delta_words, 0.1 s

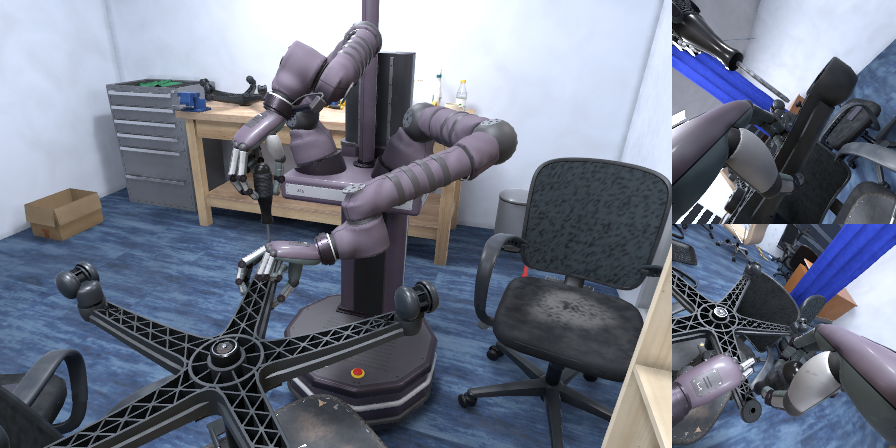R -146 292 816, 1 100 1, -84 2 -54, 27, tips 24 19 140, 23 61 141, 6 60 140, -9 37 57, -23 36 52. L -156 486 741, -58 77 -28, 81 57 -10, 44, tips 15 -9 140, 24 -66 142, 6 -70 141, -9 -36 58, -23 -36 52. Camera 1370, 0 41 91, 100 0 0

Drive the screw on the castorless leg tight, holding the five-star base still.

R right 2 up 2 away 1 ccw 37 tipleft 1 close 15t496526493i498486495m500492496r500500500l500500500 L up 1 tipaway 0 close 15t498469493i498516495m499516495r500500500l500500500
